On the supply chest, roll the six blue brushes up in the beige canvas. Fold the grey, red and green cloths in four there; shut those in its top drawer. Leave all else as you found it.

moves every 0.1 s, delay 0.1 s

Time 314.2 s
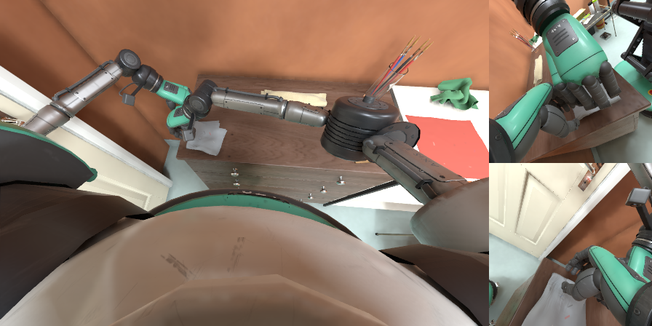C568 R447623322498600500402498518022t515528624i521565625m504565625r487566622l472568609e550561289 L444623346500600500400500501023t515472624i521434625m504434625r487435622l472432609e391563273 E509566

R526495499500509499500e528496501 L497494502500493500500
R529495499499508500500e530496500 L496495502500493500500
R533495500499508500500 L496496502500493500500
R536496500500509499500 L496496503500493500500
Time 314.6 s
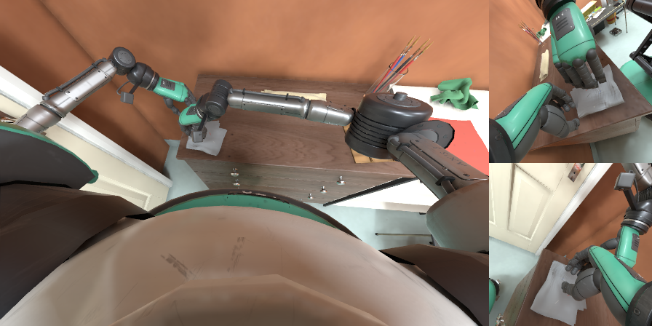C568 R458621322498600501405498532022t515528624i521565625m504565625r487566622l472568609e562560289 L442621347500600500400500491023t515472624i521434625m504434625r487435622l472432609e389561272 E509566

R540497500500509499500 L495496503500493500500
R543498500499509500500 L495497503500493500500e495493497
R547498501499508500500 L494498503500493500500
R549498502500508499500 L494498504500493500500
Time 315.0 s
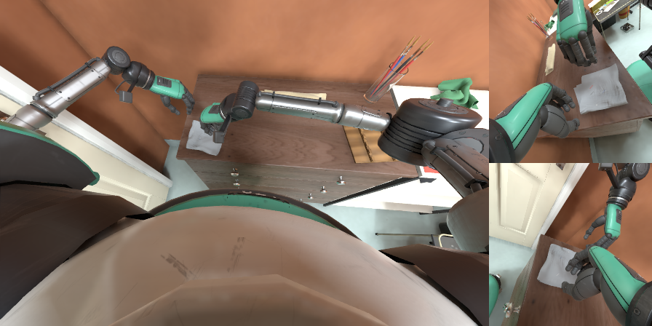C568 R476619322499600501410498545022t515528624i521565625m504565625r487566622l472568609e578560285 L440619349500600500402500480023t515472624i521434625m504434625r487435622l472432609e387559270 E509566

R547500502500508499500 L495499503500494500500
R543500501499507499500e532492483 L495499503500495500500
R535500501499505500500e525491486 L495499502500496500500
R526500501500503500500 L496500502500496500500
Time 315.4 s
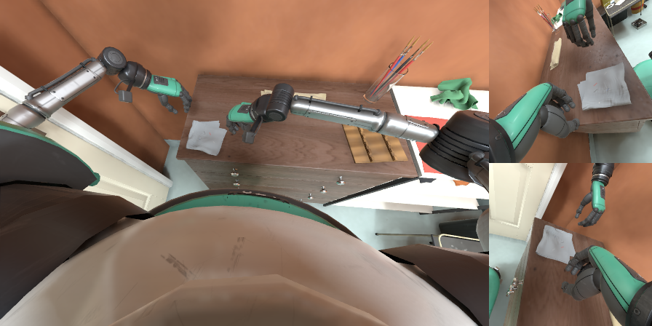C568 R496619323499600501416499555022t515528624i521565625m504565625r487566622l472568609e594558278 L438619350500600500404500471023t515472624i521434625m504434625r487435622l472432609e385557269 E509566

R514500500500502499500
R505500500
hold
hold
